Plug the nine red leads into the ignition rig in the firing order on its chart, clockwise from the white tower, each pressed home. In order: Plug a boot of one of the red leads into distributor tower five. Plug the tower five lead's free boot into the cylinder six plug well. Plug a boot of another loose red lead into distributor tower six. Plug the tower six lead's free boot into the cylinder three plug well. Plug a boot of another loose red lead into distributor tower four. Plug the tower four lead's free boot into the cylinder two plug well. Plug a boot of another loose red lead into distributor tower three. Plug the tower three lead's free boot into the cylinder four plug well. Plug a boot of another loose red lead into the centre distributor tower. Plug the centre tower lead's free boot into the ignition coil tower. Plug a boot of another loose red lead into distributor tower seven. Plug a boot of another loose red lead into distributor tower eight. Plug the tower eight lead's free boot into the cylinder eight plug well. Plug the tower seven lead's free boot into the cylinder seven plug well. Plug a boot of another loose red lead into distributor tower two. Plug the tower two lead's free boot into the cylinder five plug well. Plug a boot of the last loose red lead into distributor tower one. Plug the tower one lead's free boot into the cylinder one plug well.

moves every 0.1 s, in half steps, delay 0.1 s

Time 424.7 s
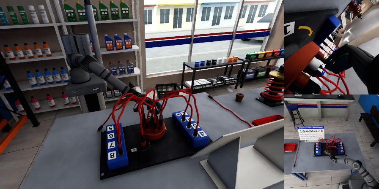C529 R514606388515504401599495515010t513526604i518549605m504549605e419557450

R498506498500500498500t502524490i498483492m500492496
R498510498501500492500t502525490
R498512498504500486500m501491496
R496514498504500482500t504525490
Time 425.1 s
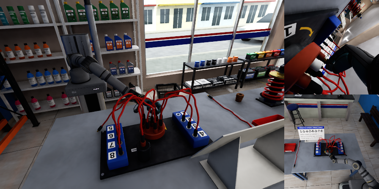C529 R513607388515504401599492515010t510526604i514549604m503549604e419558450

R496514498504500480500
R496518498504500484500
R496522498
R496524498t508525490
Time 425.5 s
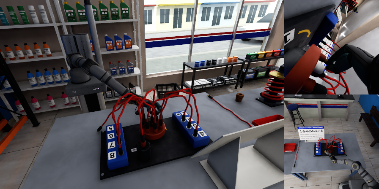C529 R513608388516504401597481515010t508527603i514549605m504550605e419562450

R494522499
R496520502502500500500
R498520504
R500520504502500504500
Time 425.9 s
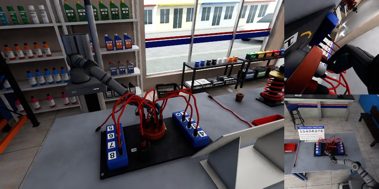C529 R513609388516503401597480515009t507528603i513550605m504551605e420564450

R502518504501500508500
R500518502501500512500
R500516500502500514500
hold
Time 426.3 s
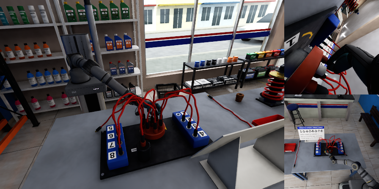C529 R513609388515503401598484514009t507528603i513550605m504551605e420563451

hold
Rt508524490m500490496
hold
hold
R500506500501498510500e495496493
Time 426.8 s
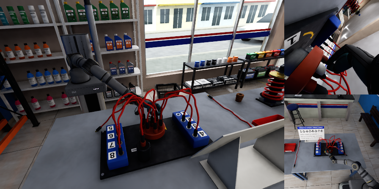C529 R513609388515503401598487514009t507528603i513550605m504551606e420562451

R500498500498498516500t506518493i503485494m500493497
R500498500498500514500t502506498i501495499m500497499
R500500500499500508500t499500500i499501500m500501500
Rt499499500i499502500m500502500
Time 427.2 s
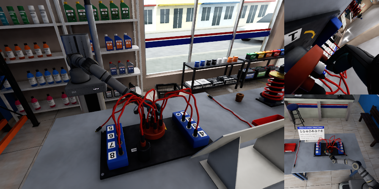C529 R514609388515504401599494515011t508527603i514550605m504551606e419561450

R498500500t499499500i499502500m500503500
Rt500499500i499502500m500503500
Rt501496500i500506500m500506500
Rt504493500i501507500m500506500
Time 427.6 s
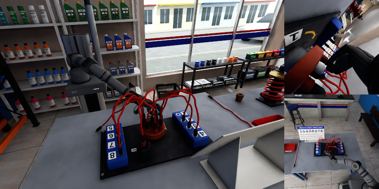C529 R514609388515504401599495515016t507524604i513553605m503554606e419560450

Rt505494501i503506500
Rt504497501
R498496504i503502500
R494486521
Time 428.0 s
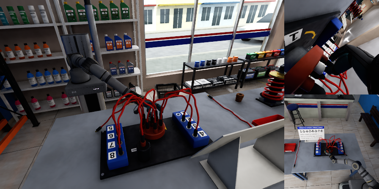C529 R514609388515504401599495515028t512518604i516559605m503560606e419560450

R491472543
R488452557i501500500
R489438561
R490432551
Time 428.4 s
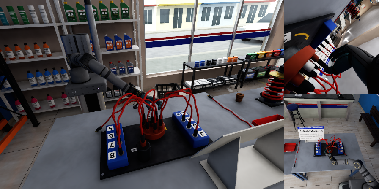C529 R512603396515504401599495515028t512519605i518560605m503560606e418553449

R492440539
R494460521
hold
hold
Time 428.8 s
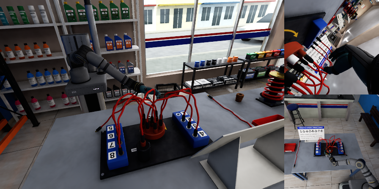C529 R511594403515504401599495515028t512519605i518560605m503560606e416543451

hold
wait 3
R499514488502500502500e499514494
R501530476504500502500e499528490
R502544464506500505500
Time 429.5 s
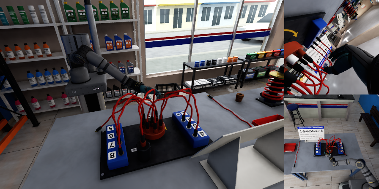C529 R512594402515504401599495515028t512519605i518560605m503560606e416543451

R504546460506500505500
R505544456506500505500
R505540456
R502528460504500502500
